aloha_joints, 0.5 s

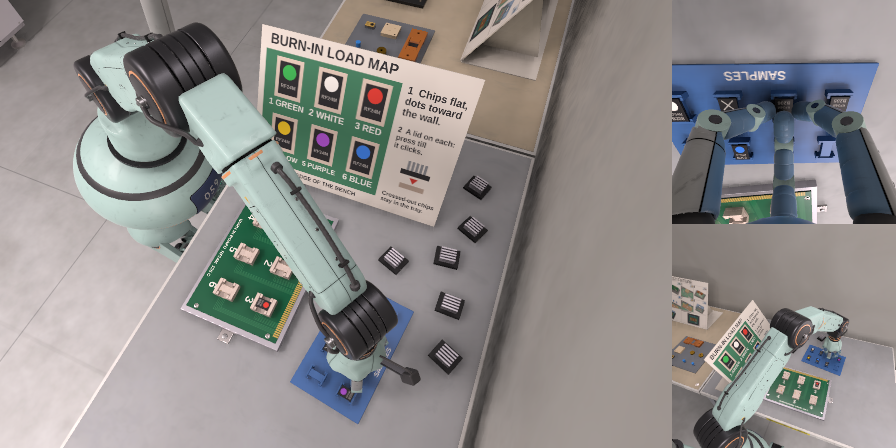R joints 30 44 73 4 55 100, 511 -312 21, 0 -2 -100, -67 -74 1, 13, tips 0 -18 146, 15 9 147, 8 -4 131. Torso joints 253. Camera 548 -448 790, -18 44 -88, 95 31 -4
[0.525, 0.767, 1.279, 0.074, 0.952, 1.743, 0.09, 0.000, -0.018, 0.146, 0.015, 0.009, 0.147, 0.008, -0.004, 0.131, 0.253]

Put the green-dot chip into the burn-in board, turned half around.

[0.521, 0.699, 1.334, 0.068, 0.967, 1.579, 0.00, 0.000, -0.013, 0.145, 0.013, 0.006, 0.145, 0.008, -0.005, 0.130, 0.253]
